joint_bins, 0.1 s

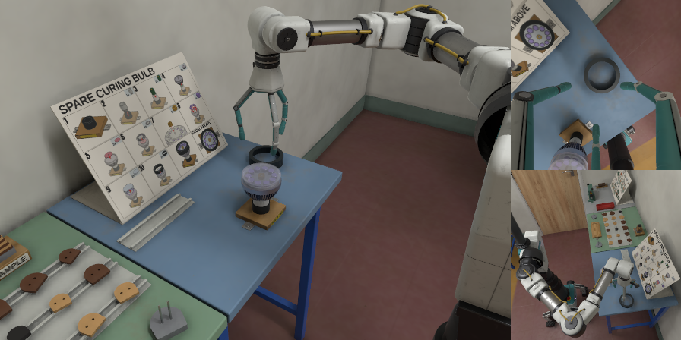R joints 95 54 -86 109 91 -93 -144, 585 -258 101, 0 1 -100, -94 -34 0, 111, tips 0 -62 200, 54 31 200, -53 31 200. Torso joints 284. Base. Camera 100 528 644, 45 -69 -57, -83 -55 0

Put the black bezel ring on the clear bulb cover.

124 128 127 123 125 131 122 162 128 128 128 128 128 128 128 128 128 128 128 128 128
